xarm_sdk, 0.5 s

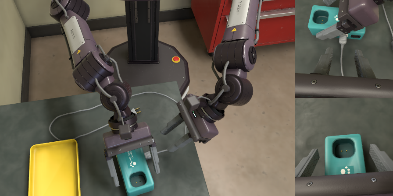R 818 -15 41, 66 21 -72, 30 -96 0, 94. L 739 69 75, 21 -66 -72, -95 -31 0, 40. Camera 1090 9 786, -56 1 -83, 1 100 0
right.set_servo_cartesian([818.5, -15.2, 41.1, -179.6, -44.2, 16.9])
right.set_gripper_position(726)
left.set_servo_cartesian([739.4, 69.2, 74.6, 179.9, -43.7, -72.1])
left.set_gripper_position(311)

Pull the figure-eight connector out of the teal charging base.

right.set_servo_cartesian([837.9, -8.7, 22.1, -179.8, -44.3, 17.0])
right.set_gripper_position(376)
left.set_servo_cartesian([741.8, 62.6, 66.1, 180.0, -43.7, -72.1])
